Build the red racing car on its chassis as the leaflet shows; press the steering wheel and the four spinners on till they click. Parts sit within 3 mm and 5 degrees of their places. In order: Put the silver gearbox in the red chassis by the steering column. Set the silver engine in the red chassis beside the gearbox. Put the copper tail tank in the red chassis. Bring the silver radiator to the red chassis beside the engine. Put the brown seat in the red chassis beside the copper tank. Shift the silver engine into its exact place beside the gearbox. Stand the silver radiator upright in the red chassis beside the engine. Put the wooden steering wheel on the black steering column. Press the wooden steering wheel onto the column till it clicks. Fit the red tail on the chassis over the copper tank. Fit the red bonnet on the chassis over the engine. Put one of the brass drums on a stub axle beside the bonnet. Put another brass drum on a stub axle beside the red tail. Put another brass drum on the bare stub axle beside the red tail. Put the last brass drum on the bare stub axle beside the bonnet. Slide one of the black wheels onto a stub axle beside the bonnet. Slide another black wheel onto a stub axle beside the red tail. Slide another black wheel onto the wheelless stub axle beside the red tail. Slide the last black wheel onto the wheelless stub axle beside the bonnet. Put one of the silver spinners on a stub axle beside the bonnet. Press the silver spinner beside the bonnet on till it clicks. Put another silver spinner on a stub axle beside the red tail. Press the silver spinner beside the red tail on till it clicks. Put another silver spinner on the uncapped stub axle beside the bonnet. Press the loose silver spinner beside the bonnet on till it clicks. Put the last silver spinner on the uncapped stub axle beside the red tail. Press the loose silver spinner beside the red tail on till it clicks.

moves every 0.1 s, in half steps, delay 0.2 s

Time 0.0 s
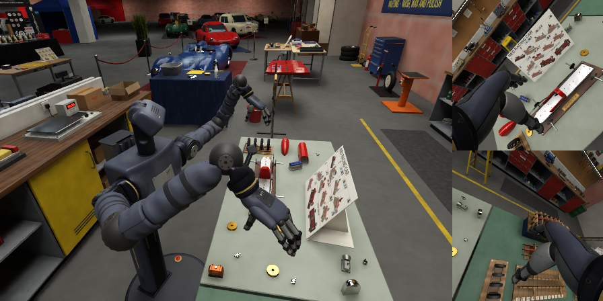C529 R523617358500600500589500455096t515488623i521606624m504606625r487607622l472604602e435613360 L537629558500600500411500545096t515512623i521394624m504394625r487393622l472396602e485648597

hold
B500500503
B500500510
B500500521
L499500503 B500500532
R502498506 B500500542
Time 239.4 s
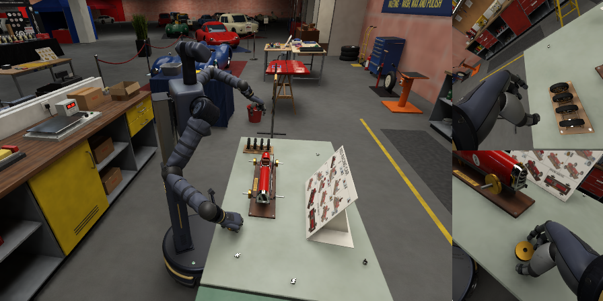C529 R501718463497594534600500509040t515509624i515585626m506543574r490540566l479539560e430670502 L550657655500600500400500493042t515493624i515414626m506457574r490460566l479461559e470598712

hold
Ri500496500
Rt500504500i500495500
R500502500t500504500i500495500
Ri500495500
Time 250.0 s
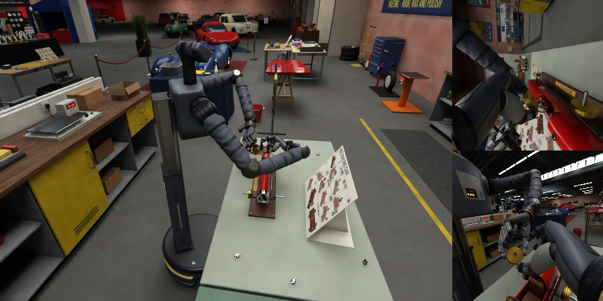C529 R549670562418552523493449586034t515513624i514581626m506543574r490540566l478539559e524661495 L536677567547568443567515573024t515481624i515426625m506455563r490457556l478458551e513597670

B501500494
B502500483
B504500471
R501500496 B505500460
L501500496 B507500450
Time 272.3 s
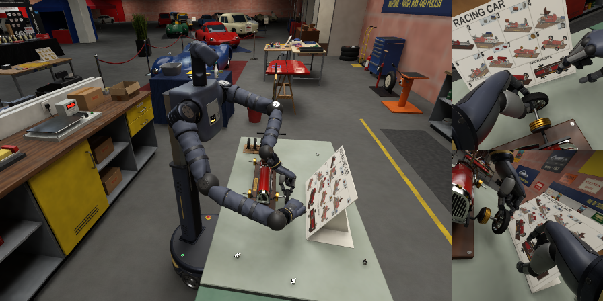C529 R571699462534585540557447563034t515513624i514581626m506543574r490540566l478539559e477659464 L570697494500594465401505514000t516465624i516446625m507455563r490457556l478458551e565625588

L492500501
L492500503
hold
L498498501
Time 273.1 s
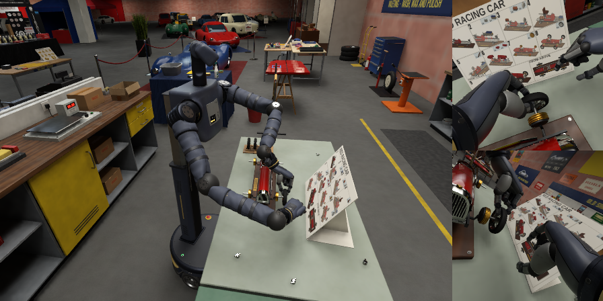C529 R571699462534585540557447563034t515513624i514581626m506543574r490540566l478539559e477659464 L567697495500594465401505514000t516465624i516446625m507455563r490457556l478458551e565625588

L492500501
L490500501
L491498503
L494498502
hold
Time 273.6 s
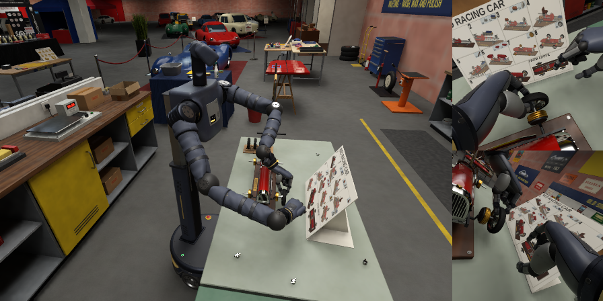C529 R571699462534585540557447563034t515513624i514581626m506543574r490540566l478539559e477659464 L566697495500594465401505515000t516465624i516446625m507455563r490457556l478458551e564626588

hold
Lt500493498i501506498
L498500501t500499500i500501500
Lt500502500i500499500
Lt501503500i500497500
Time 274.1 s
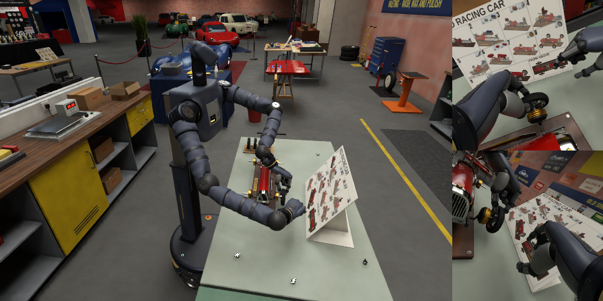C529 R571699462534585540557447563034t515513624i514581626m506543574r490540566l478539559e477659464 L565697495500594465401505514000t516465624i516445626m507455563r490457556l478458551e564626588

Lt501504500i500497500
Lt500503500i499496500
Lt500501500i499495500m500500502r500501502l500501501
Lt499499500m500499504l500501504
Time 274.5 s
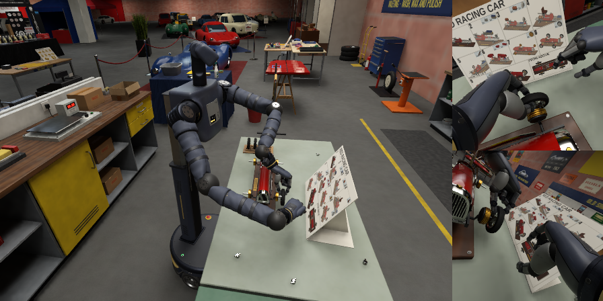C529 R571699462534585540557447563034t515513624i514581626m506543574r490540566l478539559e477659464 L565697495500594465401505515005t516469624i516442626m507455563r490457556l478458551e564626588

hold
Lm500500502r500500502l501501503
L500498500t500501500i500499500m500502504l501501503
L500494500t500501500m500502504r500503504l501501503
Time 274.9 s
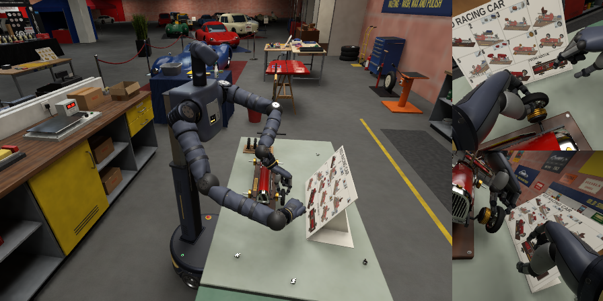C529 R571699462534585540557447563034t515513624i514581626m506543574r490540566l478539559e477659464 L565697495500594465401505515007t515468624i515438626m507454566r490458558l478459554e564626588

L501490502m500500504r500502504l501501503e504486499
L501486502m500500502r500501503l500500502
L501488502m500500502r500500502l500500502
Lm499500502r500500502
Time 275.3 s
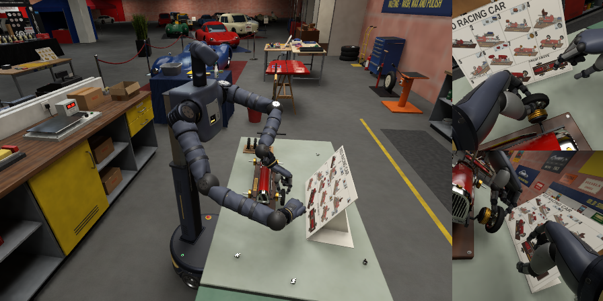C529 R571699462534585540557447563034t515513624i514581626m506543574r490540566l478539559e477659464 L565695495500594465401505515008t515469624i515437626m507456571r490460562l479461558e565624588

Lr500500502
Lm500500502r500500502
hold
Lt500496500i501506500
Lr500500501
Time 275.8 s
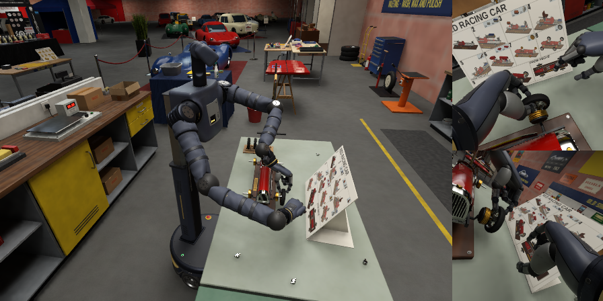C529 R571699462534585540557447563034t515513624i514581626m506543574r490540566l478539559e477659464 L565694495500594465401505515008t515469624i515437626m506456573r490460565l478461559e565623588

Lt500498500i500504500
Lt500495499i500506498
Lt501489497i501510496m500500497r500500497l500500498
Lt501485495i502514494l501500497
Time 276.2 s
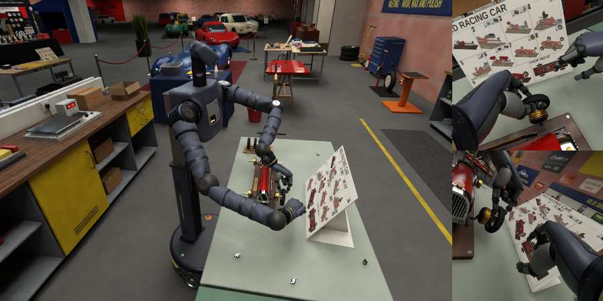C529 R571699462534585540557447563034t515513624i514581626m506543574r490540566l478539559e477659464 L565694495500594465401505515006t515469625i516439626m507456574r490460566l479461559e565623588

L498500501m500500497
L494498502t501484495i502515495m500500497r500500497l501499497
L490498501m500500497r500500497
L488498502m500500497l500500498
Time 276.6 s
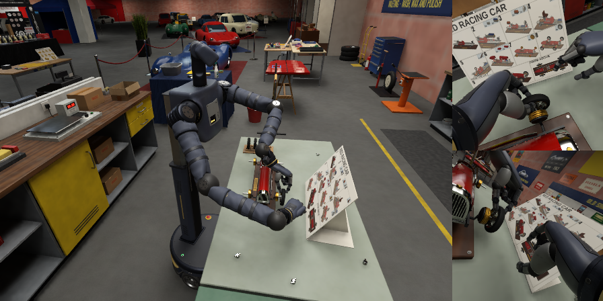C529 R571699462534585540557447563034t515513624i514581626m506543574r490540566l478539559e477659464 L565694495500594465401505515004t515467624i516440625m507456571r490460563l479461557e565623588

L486498503m500500497r500500497l500500498
L486498503
L490498501t502485495m500500497r500499497l500499498
hold
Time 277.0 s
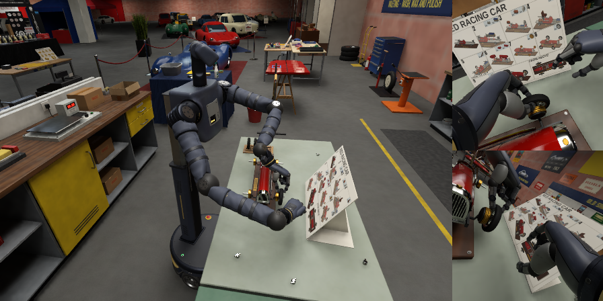C529 R571699462534585540557447563034t515513624i514581626m506543574r490540566l478539559e477659464 L562694496500594465401505514004t515468624i516440626m507456567r490460559l479460554e565624587

L498500501m500500497l500499498
Lr499499499
hold
Lt501493498i501508498
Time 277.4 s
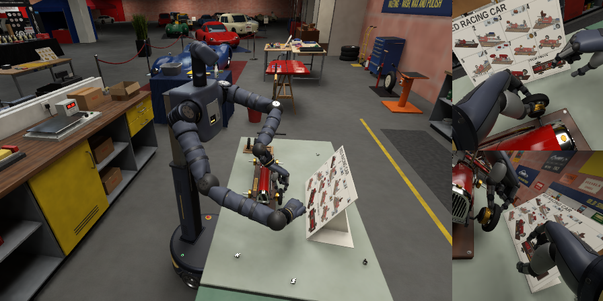C529 R571699462534585540557447563034t515513624i514581626m506543574r490540566l478539559e477659464 L562694496500594465401505514004t515467624i516440626m507456564r490459557l478459552e565624587

Lt500501500i500501500m500500501r501501501l500500501
L501496502t500502500i500499500
L503492501t500503500i500498500
L501480502t500502500i500497499
L501468504
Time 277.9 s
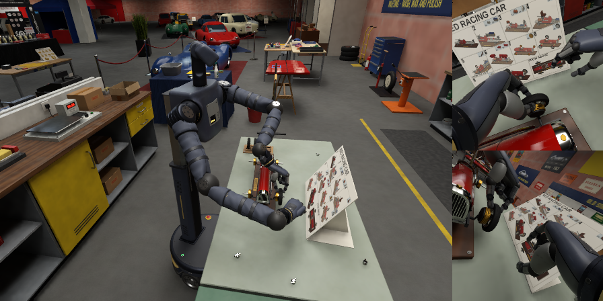C529 R571699462534585540557447563034t515513624i514581626m506543574r490540566l478539559e477659464 L562694496500594465401505515006t515469624i515439626m507456564r491459558l478459552e565624587

L502458506m500500502r500500502l501501502e508472506
L500452506l501502503e508468504
L501460504m499501507r499499505l500501502e506476504
L501482502r499500504l500500502
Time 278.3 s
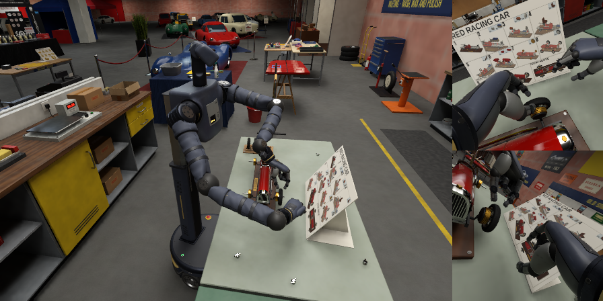C529 R571699462534585540557447563034t515513624i514581626m506543574r490540566l478539559e477659464 L562687497500594465401505515009t514471624i515436625m507456565r491460558l478459553e566620589

L500496500m499500504l500500502
Lm500500502r500500502
Lm500500502r500500502l500500502
L495500510505504502500t501503500i500497500r500500502
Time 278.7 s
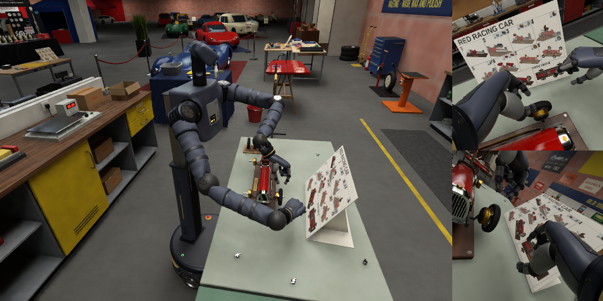C529 R571699462534585540557447563034t515513624i514581626m506543574r490540566l478539559e477659464 L562682497500594465401505514009t514471624i515436625m506457571r490459563l478460556e567617589

L489498529512512509500m500500502r500500502l500500502
L482494551518524515500
L474490569524534519500t500501500
L466484578524540519500l501500501e524454566
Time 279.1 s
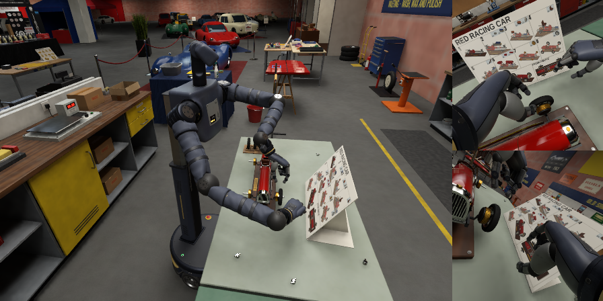C529 R571699462534585540557447563034t515513624i514581626m506543574r490540566l478539559e477659464 L560682501493596471402500521013t515473624i516433625m506457573r490459566l478460558e568616592

L463476581522546520500
L461472582519550519500
L462468584515550518500
L463468588512552517500
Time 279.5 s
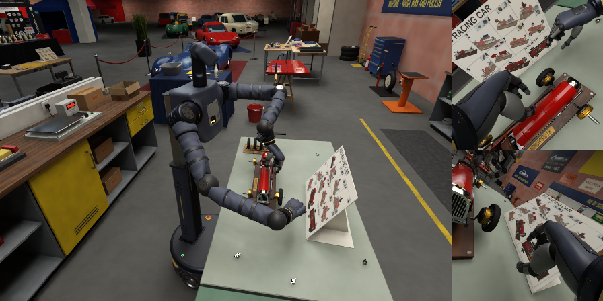C529 R571699462534585540557447563034t515513624i514581626m506543574r490540566l478539559e477660463 L552678519474596493415481549014t515474624i516433625m506457574r490459566l479460559e573607606

L464468589509554514500
L466468589507554513500e496474584
L467470591507554513500e492478584
L465474591504554511500e487488577
